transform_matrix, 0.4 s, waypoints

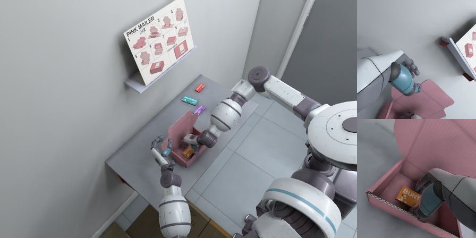R 639 40 877, 0 1 -100, 100 -3 0, 63, tips 21 16 153, 30 100 155, 6 100 154. L 702 184 1107, 38 -91 -17, -92 -39 0, 30, tips 21 -33 153, 30 -83 155, 6 -83 155. Base. Camera 167 591 2212, 42 -41 -81, -75 -66 -5
right matrix: 0.030 1.000 -0.003 0.639 1.000 -0.030 0.009 0.040 0.009 -0.003 -1.000 0.877; gripper: 0.063; thumb: 0.021 0.016 0.153; index: 0.030 0.100 0.155; middle: 0.006 0.100 0.154
left matrix: 0.070 -0.922 0.381 0.702 -0.160 -0.387 -0.908 0.184 0.985 0.002 -0.174 1.107; gripper: 0.030; thumb: 0.021 -0.033 0.153; index: 0.030 -0.083 0.155; middle: 0.006 -0.083 0.155
base: 0.000 0.000 0.000

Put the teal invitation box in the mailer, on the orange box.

right matrix: 0.048 0.999 0.003 0.635 0.999 -0.048 0.012 0.027 0.012 0.002 -1.000 0.976; gripper: 0.064; thumb: 0.021 0.015 0.153; index: 0.030 0.101 0.155; middle: 0.006 0.100 0.155
left matrix: 0.069 -0.922 0.381 0.702 -0.160 -0.387 -0.908 0.184 0.985 0.002 -0.174 1.107; middle: 0.006 -0.082 0.155
